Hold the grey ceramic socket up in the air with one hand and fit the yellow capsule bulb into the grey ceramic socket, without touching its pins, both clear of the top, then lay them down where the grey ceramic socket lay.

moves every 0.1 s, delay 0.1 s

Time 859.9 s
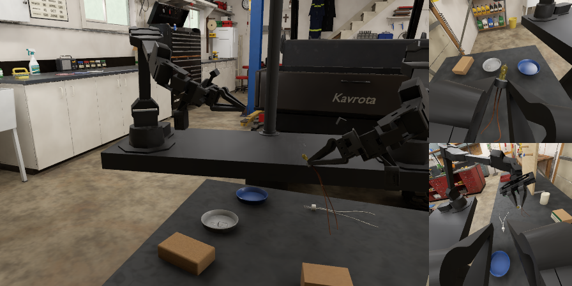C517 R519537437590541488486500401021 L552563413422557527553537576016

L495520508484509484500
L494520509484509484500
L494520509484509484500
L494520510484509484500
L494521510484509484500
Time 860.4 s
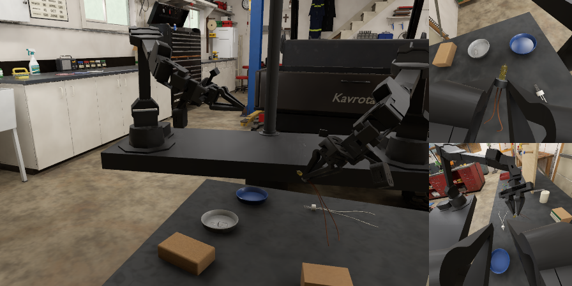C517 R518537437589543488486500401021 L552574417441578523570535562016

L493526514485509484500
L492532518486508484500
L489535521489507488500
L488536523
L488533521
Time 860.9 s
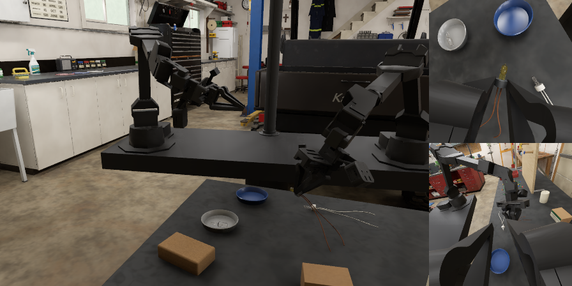C517 R518537437589543488486500401021 L550586423463592513583527548016

L490528517
L492521512
L494515508
L496508505
hold
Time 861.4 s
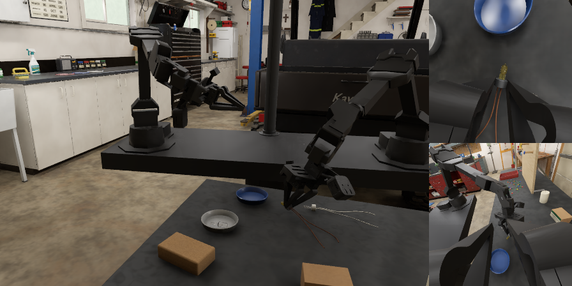C517 R518537437589543488486500401021 L547598429466593512585525545016

hold
hold
L497497500
L497498499
hold
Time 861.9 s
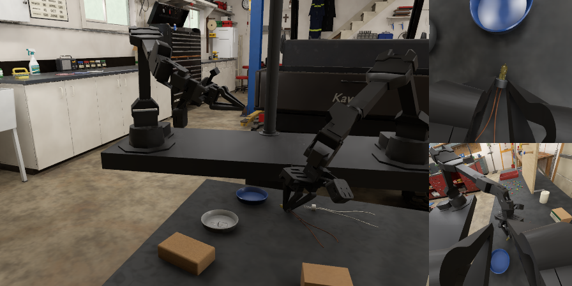C517 R518537437589543488486499401021 L547600429466593512585525546016

hold
L495490497498500503513
L494486496
L494484496
L495484497498500503500
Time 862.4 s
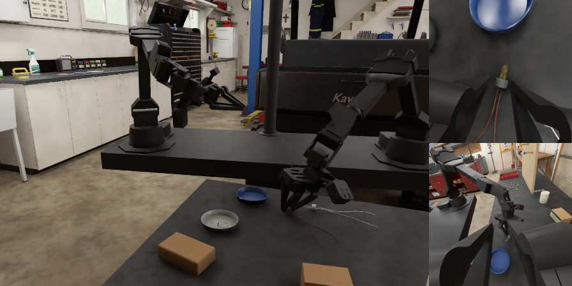C517 R518537437589543488486499401021 L547600429466593512585525546029

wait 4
L498473497
L501460498
L503442497497500504500
L504425495
L504416493
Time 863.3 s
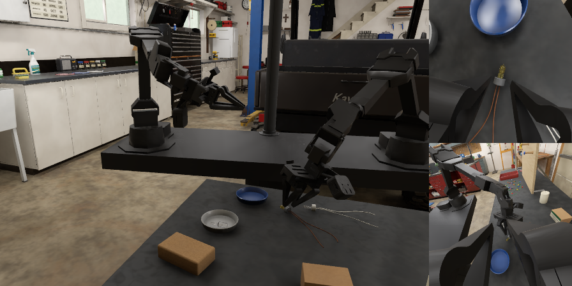C517 R518537437589543487486499401021 L548596430467593513586524545029

L505415492
L503417490
L502422490
L501431491
L501440493
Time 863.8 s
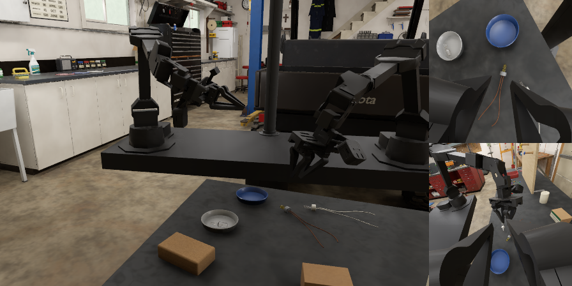C517 R518537437589543487486499401021 L551576429467593513586524546029

L500450494
hold
hold
hold
hold
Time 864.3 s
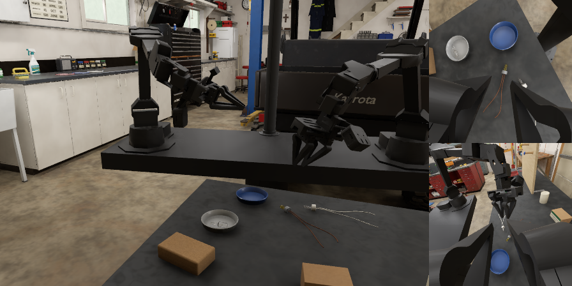C517 R518536437589543487486499401021 L552569428467593513586524545029

L498470496495499505500
hold
hold
hold
hold
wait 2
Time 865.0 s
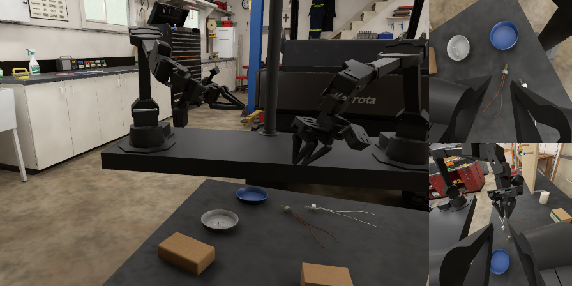C517 R518536437589543487486499401021 L552569428467594513586524546029

hold
hold
hold
hold
hold
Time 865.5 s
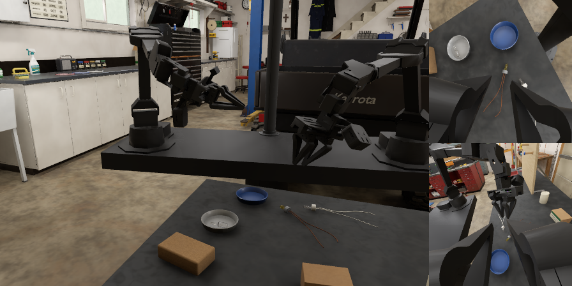C517 R518536437589543487486499401021 L552569428467594513586524546029

done
